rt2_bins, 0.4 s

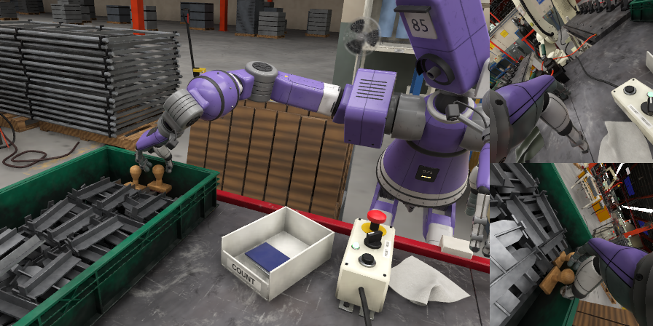R 423 -672 99, -36 -6 -93, 17 -99 0, 45, tips 15 16 125, 24 76 125, 6 76 125, -10 41 66. L 520 39 191, 0 0 -100, -100 0 0, 96, tips 15 12 123, 21 -106 124, 4 -106 125, -13 -107 122. Camera 1133 -114 504, -84 -36 -40, -41 91 4

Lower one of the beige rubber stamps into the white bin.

0 128 128 126 128 128 128 138 128 129 128 128 128 128 128 127 128 128 128 128 128 128 128 128 128 128 0 128 128 128 128 128 128 128 128 128 128 128 128
